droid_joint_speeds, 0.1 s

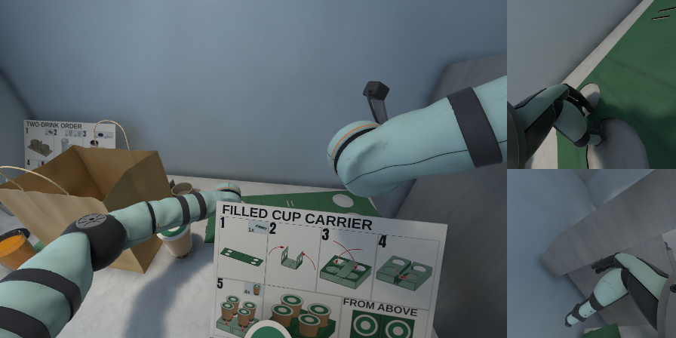R joints 154 52 -132 119 111 -127 -101, 558 -251 395, 94 -25 -22, -26 -97 0, 81, tips 13 -11 103, 18 89 104, 3 89 105. L joints 85 32 -82 61 66 -64 88, 695 112 -1, 0 1 -100, -99 -12 -1, 11, tips 14 -20 90, 15 -52 91, 5 -36 58. Torso joints 175. Base. Head 4 22. Camera 203 6 548, 82 6 -57, 7 -100 -2

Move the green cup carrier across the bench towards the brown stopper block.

[0.03, 0.01, 0.00, 0.01, 0.01, -0.01, 0.00, 0.00, 0.000, 0.000, 0.000, 0.000, 0.000, 0.000, 0.000, 0.000, 0.000, 0.22, 0.04, -0.07, 0.08, 0.28, -0.33, 0.00, 1.00, -0.002, -0.016, -0.001, 0.004, 0.015, -0.009, 0.000, 0.000, 0.000, -0.004, 0.000, 0.000, 0.00, 0.00, 0.00]
